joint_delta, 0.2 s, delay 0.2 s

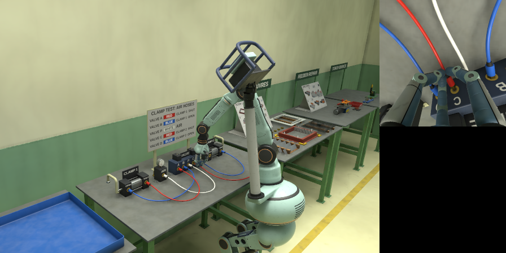R joints -23 8 125 -9 35 -3, 337 148 47, 5 1 -100, 84 54 4, 0, tips 0 -2 146, 11 8 146, -8 3 143. Torso joints 162. Base. Camera -880 1529 932, 65 -68 -32, -72 -70 3

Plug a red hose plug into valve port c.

R503504494501501497521t500522484i473482478m522488483 B500500500
